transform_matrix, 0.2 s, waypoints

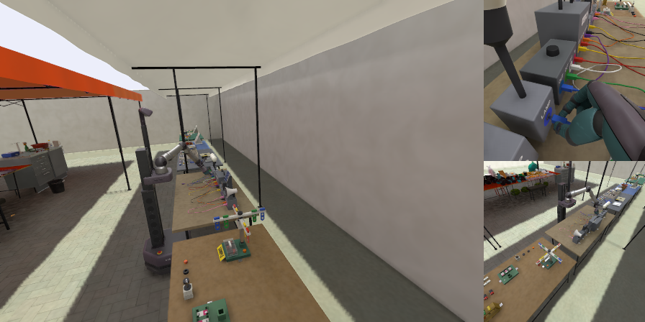R 591 309 54, 60 -2 -80, -2 -100 0, 1, tips 17 36 124, 16 58 125, 7 45 62, -10 43 56, -22 42 51. Base. Camera 266 -2136 882, 28 92 -27, 95 -31 -5
matrix: 0.802 -0.024 0.597 0.591 -0.018 -1.000 -0.017 0.309 0.598 0.002 -0.802 0.054; gripper: 0.001; thumb: 0.017 0.036 0.124; index: 0.016 0.058 0.125; middle: 0.007 0.045 0.062; ring: -0.010 0.043 0.056; little: -0.022 0.042 0.051
base: 0.000 0.000 0.000

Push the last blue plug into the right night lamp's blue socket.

matrix: 0.800 -0.025 0.600 0.596 -0.019 -1.000 -0.016 0.309 0.600 0.001 -0.800 0.055; gripper: 0.000; thumb: 0.018 0.048 0.120; index: 0.018 0.046 0.121; ring: -0.011 0.043 0.056; little: -0.021 0.041 0.051
